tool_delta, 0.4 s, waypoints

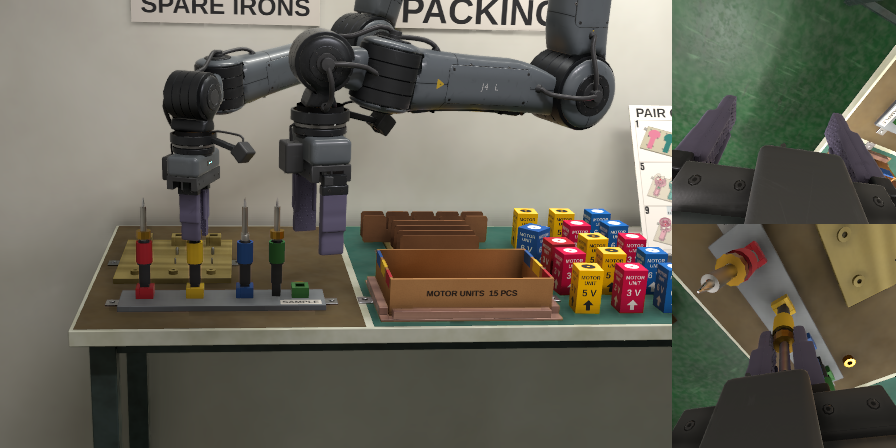R -206 410 1409, 1 100 0, 24 0 97, 21. L -14 322 1113, 0 100 0, -33 0 94, 94. Base. Camera 528, 1 27 96, 100 -3 0

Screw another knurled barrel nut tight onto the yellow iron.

R501500499500500516494 L501501500 B500500500
